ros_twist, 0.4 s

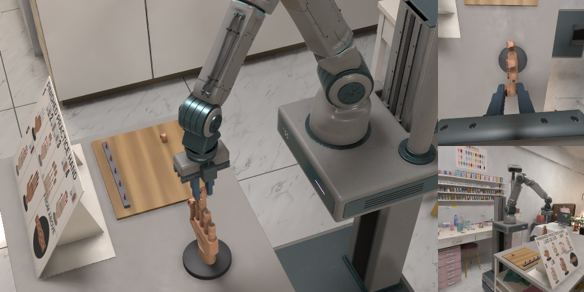R 470 135 260, 1 0 -100, -100 -9 -1, 20. Base. Camera 796 1143 1470, -24 -66 -71, -93 36 -1

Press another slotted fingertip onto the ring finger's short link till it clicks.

twist: {linear: {x: -0.010, y: 0.021, z: -0.001}, angular: {x: 0.00, y: 0.00, z: 0.00}}
gripper: {position: 0.011}
cmd_vel: {linear: {x: 0.000, y: 0.000}, angular: {z: 0.000}}
